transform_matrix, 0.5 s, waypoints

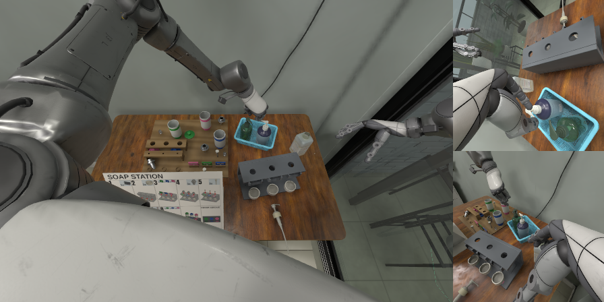R 618 -262 300, -47 33 -82, 67 73 -10, 104, tips 9 -10 133, 25 112 135, 6 113 135, -11 113 131. L 677 122 248, 41 10 -91, 23 95 21, 8, tips 16 -34 134, 17 -68 135, 7 -47 80, -11 -44 71. Base. Head 22 58. Camera 122 24 848, 49 20 -85, 37 -93 0
right matrix: -0.565 0.675 -0.475 0.618 0.597 0.731 0.329 -0.262 0.569 -0.098 -0.816 0.300; gripper: 0.104; thumb: 0.009 -0.010 0.133; index: 0.025 0.112 0.135; middle: 0.006 0.113 0.135; ring: -0.011 0.113 0.131
left matrix: -0.884 0.228 0.409 0.677 0.292 0.951 0.102 0.122 -0.366 0.209 -0.907 0.248; gripper: 0.008; thumb: 0.016 -0.034 0.134; index: 0.017 -0.068 0.135; middle: 0.007 -0.047 0.080; ring: -0.011 -0.044 0.071
base: 0.000 0.000 0.000
head: 0.382 1.014

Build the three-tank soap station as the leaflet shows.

right matrix: -0.565 0.675 -0.475 0.618 0.598 0.731 0.329 -0.262 0.569 -0.098 -0.817 0.300; middle: 0.007 0.113 0.135
left matrix: -0.673 0.711 0.206 0.576 0.733 0.677 0.057 0.210 -0.099 0.189 -0.977 0.200; thumb: 0.015 -0.033 0.134; index: 0.017 -0.067 0.135; middle: 0.006 -0.048 0.080
